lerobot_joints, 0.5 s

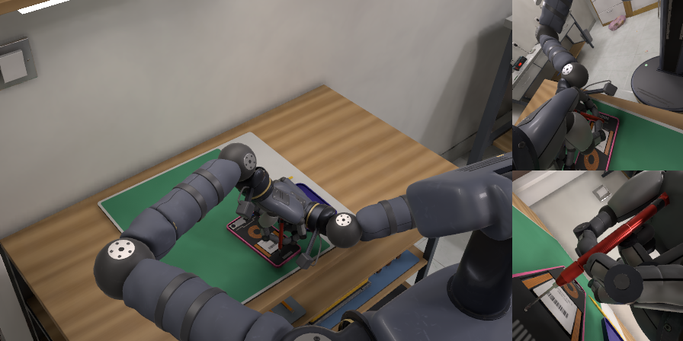R joints 68 24 -96 101 -26 -50 85, 608 68 836, 73 24 -64, 46 51 73, 0, tips 35 65 102, 20 42 63, 5 40 64, -10 38 59, -22 37 55. L joints 88 37 -89 95 117 -72 -59, 468 73 853, -1 6 -100, 39 92 5, 0, tips 17 -34 107, 19 -54 108, 7 -44 63, -10 -43 56, -22 -42 51. Torso joints 568. Base. Camera -283 470 1796, 69 -31 -66, -39 -92 2
{"right_j1.pos": 68.3, "right_j2.pos": 24.0, "right_j3.pos": -96.3, "right_j4.pos": 101.3, "right_j5.pos": -26.1, "right_j6.pos": -50.2, "right_j7.pos": 84.8, "right_grip.pos": 0, "right_thumb_x.pos": 34.6, "right_thumb_y.pos": 65.1, "right_thumb_z.pos": 102.2, "right_index_x.pos": 20.1, "right_index_y.pos": 42.3, "right_index_z.pos": 63.3, "right_middle_x.pos": 5.4, "right_middle_y.pos": 40.3, "right_middle_z.pos": 64.3, "right_ring_x.pos": -9.7, "right_ring_y.pos": 38.0, "right_ring_z.pos": 58.8, "right_little_x.pos": -22.0, "right_little_y.pos": 37.3, "right_little_z.pos": 54.5, "left_j1.pos": 87.5, "left_j2.pos": 36.5, "left_j3.pos": -89.3, "left_j4.pos": 95.3, "left_j5.pos": 117.4, "left_j6.pos": -71.8, "left_j7.pos": -58.7, "left_grip.pos": 0, "left_thumb_x.pos": 17.3, "left_thumb_y.pos": -33.9, "left_thumb_z.pos": 106.7, "left_index_x.pos": 18.9, "left_index_y.pos": -53.7, "left_index_z.pos": 108.3, "left_middle_x.pos": 6.6, "left_middle_y.pos": -44.5, "left_middle_z.pos": 63.4, "left_ring_x.pos": -9.9, "left_ring_y.pos": -43.0, "left_ring_z.pos": 56.3, "left_little_x.pos": -22.2, "left_little_y.pos": -41.5, "left_little_z.pos": 50.8, "t1.pos": 568.0, "forward.pos": 0.0, "left.pos": 0.0, "turn_left.pos": 0.0}

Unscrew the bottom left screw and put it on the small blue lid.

{"right_j1.pos": 68.3, "right_j2.pos": 24.0, "right_j3.pos": -96.3, "right_j4.pos": 101.3, "right_j5.pos": -26.1, "right_j6.pos": -50.2, "right_j7.pos": 84.8, "right_grip.pos": 0, "right_thumb_x.pos": 34.5, "right_thumb_y.pos": 65.2, "right_thumb_z.pos": 102.2, "right_index_x.pos": 20.2, "right_index_y.pos": 41.8, "right_index_z.pos": 64.0, "right_middle_x.pos": 5.4, "right_middle_y.pos": 40.0, "right_middle_z.pos": 64.2, "right_ring_x.pos": -9.7, "right_ring_y.pos": 38.0, "right_ring_z.pos": 58.7, "right_little_x.pos": -21.7, "right_little_y.pos": 37.4, "right_little_z.pos": 54.7, "left_j1.pos": 87.2, "left_j2.pos": 36.2, "left_j3.pos": -89.3, "left_j4.pos": 94.7, "left_j5.pos": 117.5, "left_j6.pos": -72.3, "left_j7.pos": -59.8, "left_grip.pos": 0, "left_thumb_x.pos": 17.3, "left_thumb_y.pos": -38.3, "left_thumb_z.pos": 103.8, "left_index_x.pos": 20.2, "left_index_y.pos": -47.5, "left_index_z.pos": 104.4, "left_middle_x.pos": 6.6, "left_middle_y.pos": -44.6, "left_middle_z.pos": 63.8, "left_ring_x.pos": -9.9, "left_ring_y.pos": -43.0, "left_ring_z.pos": 56.6, "left_little_x.pos": -21.7, "left_little_y.pos": -41.6, "left_little_z.pos": 51.7, "t1.pos": 568.1, "forward.pos": 0.0, "left.pos": 0.0, "turn_left.pos": 0.0}
